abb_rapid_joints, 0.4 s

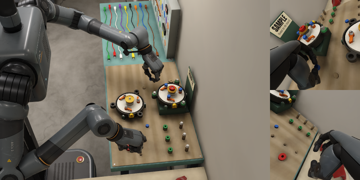R joints -16 32 -7 141 17 -82 24, 429 -279 116, 0 0 -100, 100 1 0, 12, tips 18 26 108, 26 66 109, 6 43 75, -13 40 66. L joints 25 46 -37 109 52 -60 -1, 565 130 63, 0 0 -100, -68 74 0, 2, tips 17 -32 108, 25 -57 109, 6 -45 63, -13 -42 57. Torso joints 725. Base. Camera 367 -922 1148, 7 67 -74, 99 -10 1
T_ROB_R: MoveAbsJ [-16.3,32.5,-6.5,141.5,16.9,-81.9,24.5], vmax, fine, tool0;
T_ROB_R: g_MoveTo 12.1;
T_ROB_R: Set_thumb [17.5,26.0,107.9];
T_ROB_R: Set_index [25.7,65.8,109.4];
T_ROB_R: Set_middle [5.6,43.4,74.5];
T_ROB_R: Set_ring [-13.1,40.1,66.4];
T_ROB_L: MoveAbsJ [24.8,45.6,-36.8,108.8,52.1,-60.1,-1.0], vmax, fine, tool0;
T_ROB_L: g_MoveTo 2.0;
T_ROB_L: Set_thumb [16.6,-32.2,107.8];
T_ROB_L: Set_index [24.8,-56.8,109.0];
T_ROB_L: Set_middle [5.6,-44.7,63.4];
T_ROB_L: Set_ring [-13.5,-42.2,56.9];
Set_torso [725.1];
Set_base [0.0,0.0,0.0];

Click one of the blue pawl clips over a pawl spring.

T_ROB_R: Set_thumb [17.6,26.1,107.9];
T_ROB_R: Set_index [25.8,65.7,109.4];
T_ROB_R: Set_middle [5.6,43.6,74.2];
T_ROB_R: Set_ring [-13.4,40.9,65.7];
T_ROB_L: MoveAbsJ [29.2,43.1,-41.1,114.0,58.1,-64.4,-8.0], vmax, fine, tool0;
T_ROB_L: g_MoveTo 0.0;
T_ROB_L: Set_thumb [18.1,-38.7,105.2];
T_ROB_L: Set_index [24.8,-50.9,105.9];
T_ROB_L: Set_middle [5.6,-44.9,63.0];
T_ROB_L: Set_ring [-13.4,-42.4,56.4];
